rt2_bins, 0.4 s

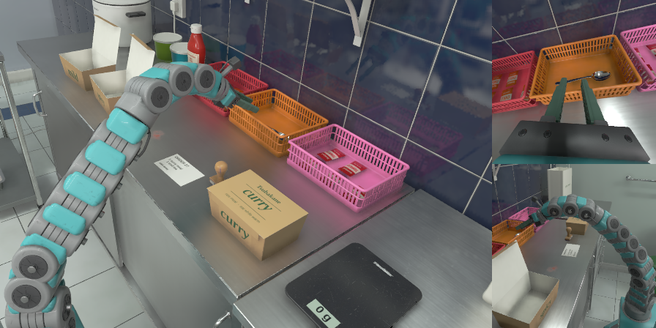R 735 125 1009, 84 2 -54, -14 -96 -25, 28. Camera 39 -673 1535, 54 62 -57, 79 -61 8

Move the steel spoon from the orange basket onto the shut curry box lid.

0 144 142 127 130 126 138 166
